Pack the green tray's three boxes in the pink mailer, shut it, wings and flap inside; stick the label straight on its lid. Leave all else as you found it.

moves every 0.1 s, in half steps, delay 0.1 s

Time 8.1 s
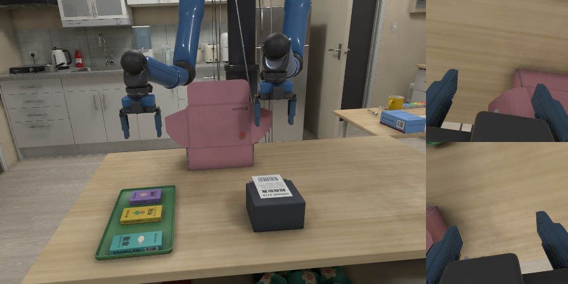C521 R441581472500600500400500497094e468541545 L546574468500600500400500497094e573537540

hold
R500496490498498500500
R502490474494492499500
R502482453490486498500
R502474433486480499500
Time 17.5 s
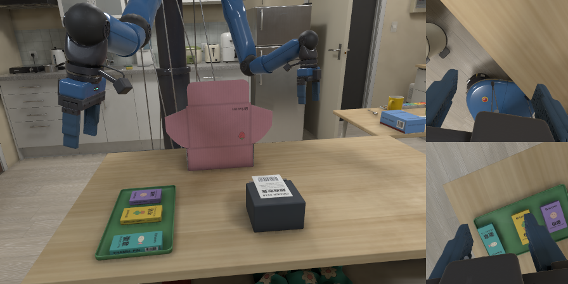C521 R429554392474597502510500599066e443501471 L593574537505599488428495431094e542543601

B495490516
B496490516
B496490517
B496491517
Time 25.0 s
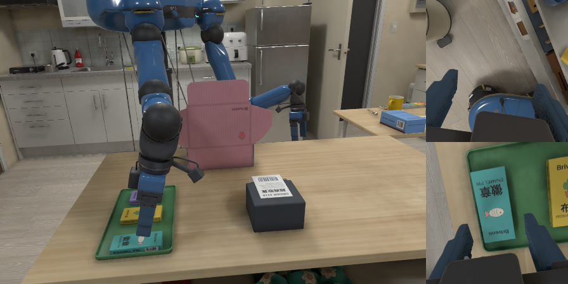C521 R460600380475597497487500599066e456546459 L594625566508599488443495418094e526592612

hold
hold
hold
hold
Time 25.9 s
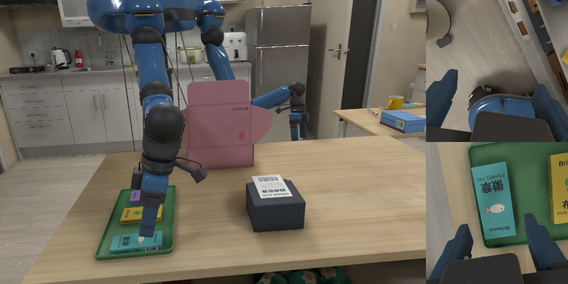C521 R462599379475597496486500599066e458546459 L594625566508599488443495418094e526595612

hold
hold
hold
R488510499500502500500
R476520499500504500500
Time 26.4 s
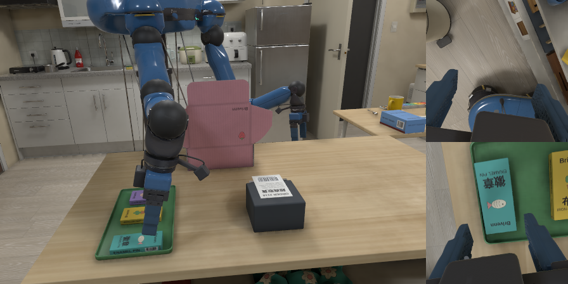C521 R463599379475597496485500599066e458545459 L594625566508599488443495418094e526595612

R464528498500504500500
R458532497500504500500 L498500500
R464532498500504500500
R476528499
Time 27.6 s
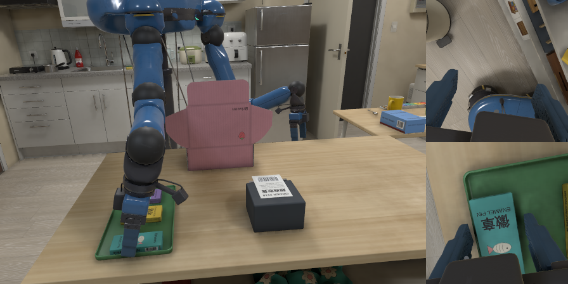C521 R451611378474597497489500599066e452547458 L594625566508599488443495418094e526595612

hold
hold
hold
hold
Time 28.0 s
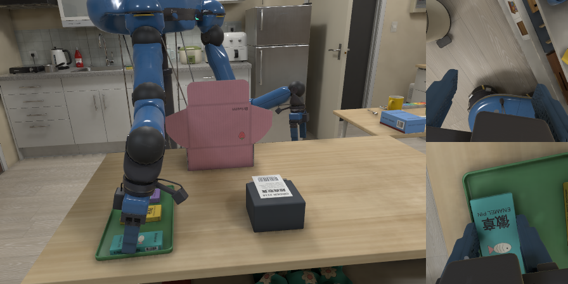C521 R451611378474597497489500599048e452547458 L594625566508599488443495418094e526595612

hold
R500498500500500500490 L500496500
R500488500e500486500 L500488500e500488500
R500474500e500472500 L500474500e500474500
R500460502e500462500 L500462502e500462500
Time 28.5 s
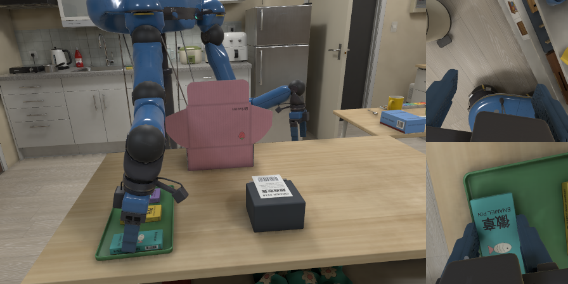C521 R451609378474597497489500599048e452546458 L594623565508599488443495418094e526594612

R500452502e500458500 L500454502e500458500
R500446500e500458500 L500448502e502456498
R500450500e500460500 L500450500e502458498
R500456502e500460500 L500456500e502458498
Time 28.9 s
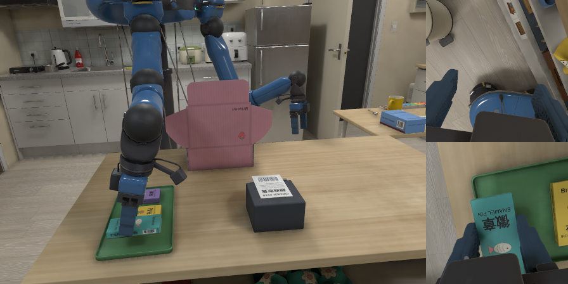C521 R451598378474597497489500599048e452538458 L594613566508599488443495418094e526585612

R500460502e500458500 L500460500e500458500
R500456500e500456500 L500456500e500458500
R500456500e500456498 L500456500e500458500
R500458500e500456498 L500460500e500458500
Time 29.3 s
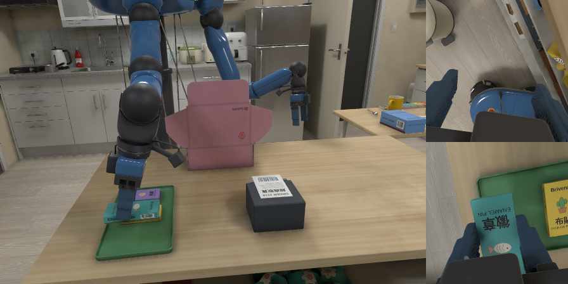C521 R451587378474597497489500599048e452526458 L594602566508599488443495418094e526573612

R500460500e500458500 L500460500e500460500
R500460500e500460500 L500460502e500460500
R500460502e500460500 L500460502e500460500
R500460502e500458500 L500460500e500458500
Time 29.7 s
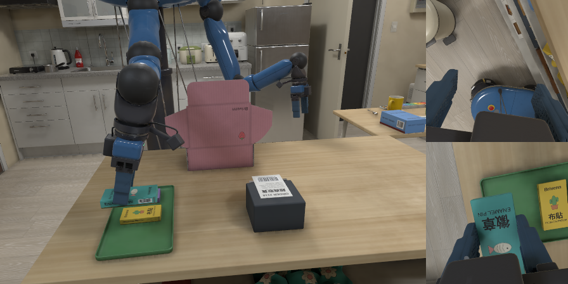C521 R451580378474597497489500599048e452519458 L594594566508599488443495418094e526566612

R500464500e500456498 L500466500e498458502
R500476500e500462498 L500476500e496468501
R500490502
hold
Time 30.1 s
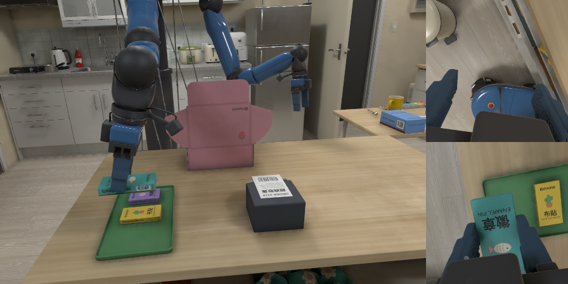C521 R451573378474597497489500599048e452510458 L594588566508599488443495418094e526557612

R500498500
hold
hold
B500500499
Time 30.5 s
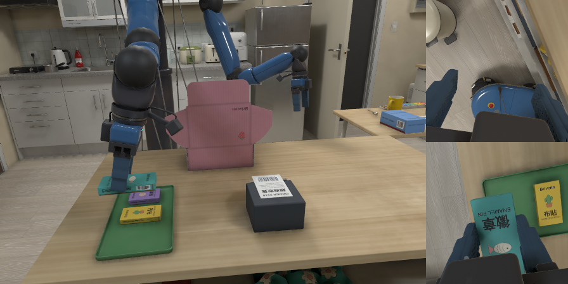C521 R451573378474597497489500599048e452510459 L594588566508599488443495418094e526557612

B499499491
B497497475
B494494458
B492493447
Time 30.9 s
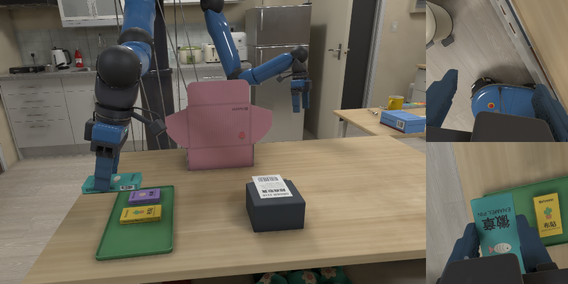C521 R435573379473596499496500600048e440510459 L591588555507599488437494423094e525557606

L492494498 B492493442
B493493445
B494494455
R506496501 B496497472
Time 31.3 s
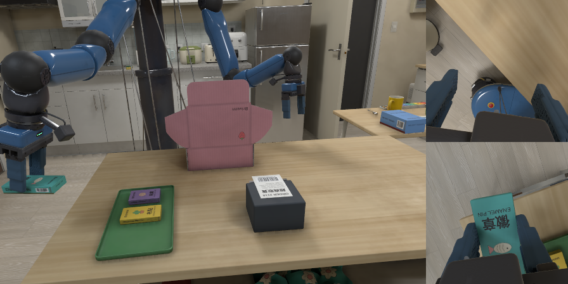C521 R397574383475597503511500599048e419510461 L578587534505599487426495433094e522557596

hold
hold
hold
hold
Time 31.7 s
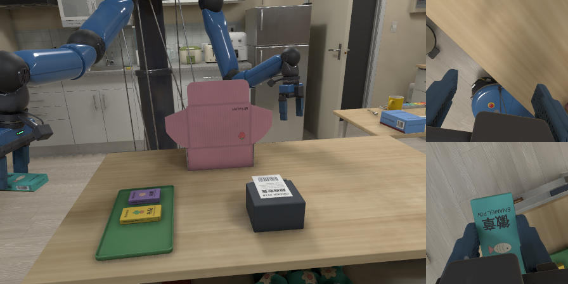C521 R391573385474597503514500599048e411510462 L576588531505599487424495435094e521557592

hold
hold
hold
hold
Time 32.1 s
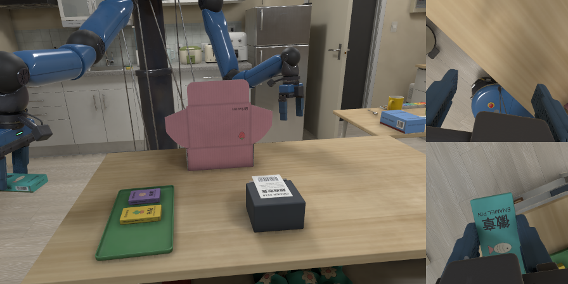C521 R390573385474597504514500599048e411510462 L575588530505599487424495435094e521557592

hold
hold
R506504518500494502500
R516506538498488502500
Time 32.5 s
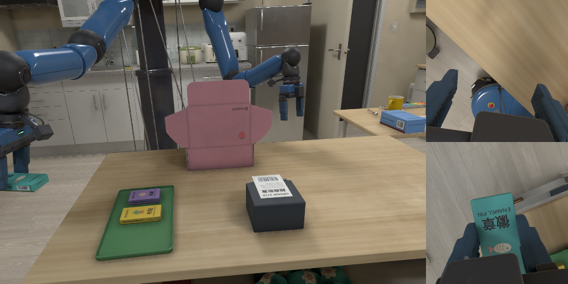C521 R390573385474597503513500599048e411510462 L576588530505599487424495435094e521557592

R525510555497482503500
R529510566497478505500
R535514575497476505500
R541514585494472507500
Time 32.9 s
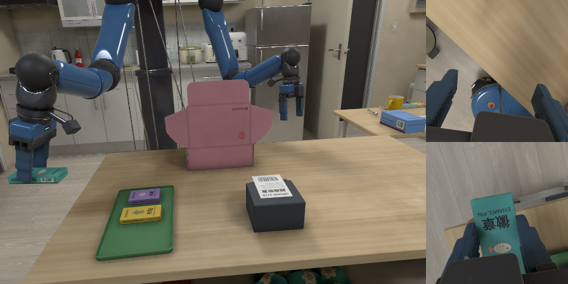C521 R396575397471596496499504600048e415532476 L576588530505599487424495435094e521557592

R541516593494470507500
R543518595496468507500
R543516593496468507500
R545516594496468507500
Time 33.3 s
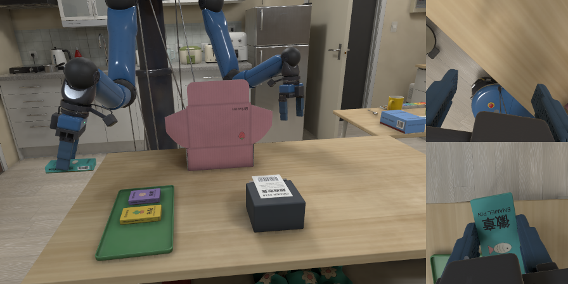C521 R405579417469594485475507597048e419550498 L576588530505599487424495435094e521557592

R545518594494468507500
R545518594494468507500
R545516594496470507500
R545516594495470505500
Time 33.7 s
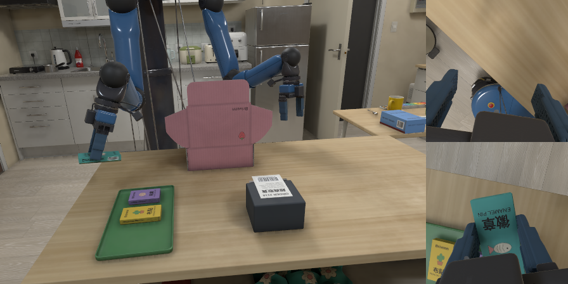C521 R415583438469591473452509587048e421560523 L576588530505599487424495435094e521557592

R545518594495468505500
R545516592494468507500
R545516592494468507500
R545516592495468505500
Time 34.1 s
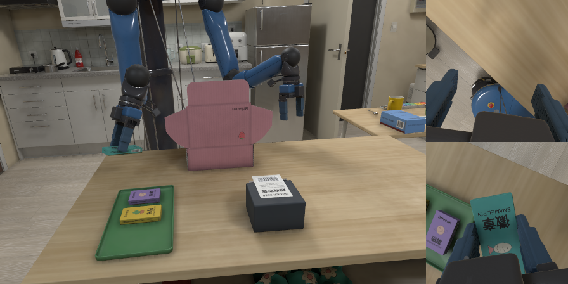C521 R426587461473588460430510571048e414563554 L576588530505599487424495435094e521557592

R549514593495468505500
R556510588496468501500
R566500580497468495500
R582486567498466489500
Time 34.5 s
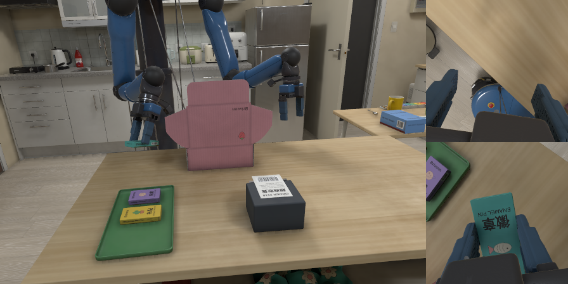C521 R437588479480585452416511554048e402559566 L576588531505599487424495435094e521557592

R593476551501468484500
R602470537504470480500
R607472526506470483500
R610482520510472492500
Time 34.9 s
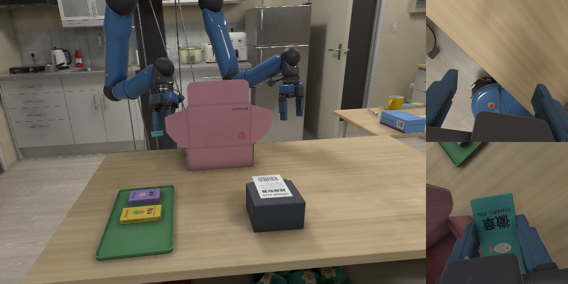C521 R457583489502587450408521533048e393558562 L576588530505599487424495435094e521557592

R612494512512474501500
R612506504515474507500
R610514502516474512500
R608514501515474516500
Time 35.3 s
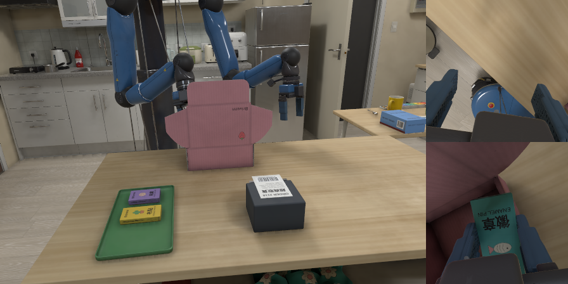C521 R481582492509591460402516515048e408563549 L576588530505599487424495435094e521557592

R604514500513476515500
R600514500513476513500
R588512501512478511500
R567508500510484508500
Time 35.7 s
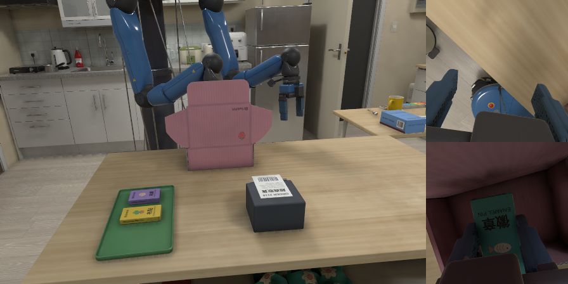C521 R504586492504595470400503498048e431562539 L576588530505599487424495435094e521557592

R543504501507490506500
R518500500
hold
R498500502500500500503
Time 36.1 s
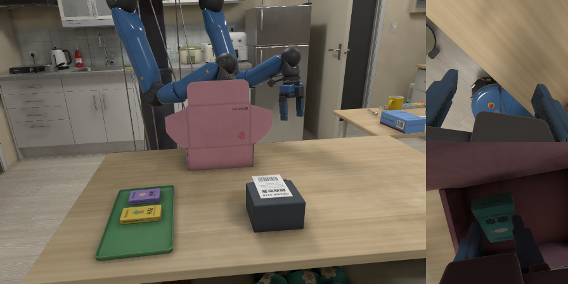C521 R512587492502597475400500491038e441559535 L576588530505599487424495435094e521557592

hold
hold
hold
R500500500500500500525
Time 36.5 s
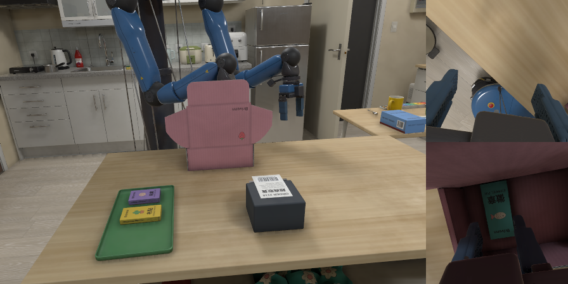C521 R512587492502597475400500491041e441559535 L576588530505599487424495435094e521557592

hold
hold
hold
R500504500
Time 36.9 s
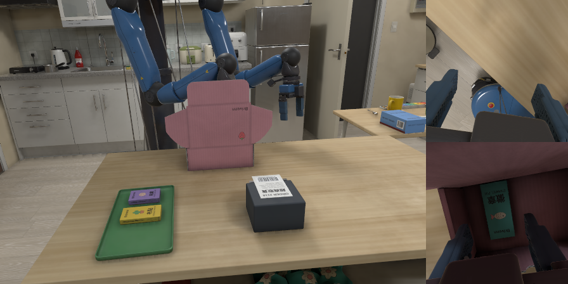C521 R512587492502597475400500491066e441559535 L576588530505599487424495435094e521557592

R500520498
R501540496
R499554494500502500500
R500562492
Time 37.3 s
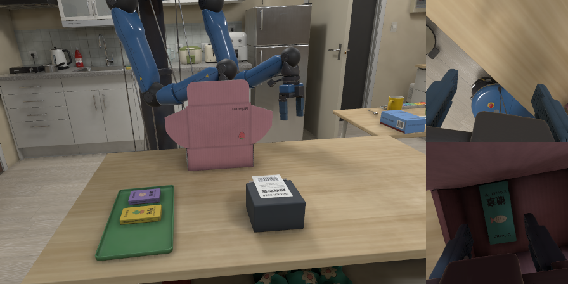C521 R512593491502597475400500492066e440560535 L576588530505599487424495435094e521557592

R500562492
R499556494
R499546494
R501538496
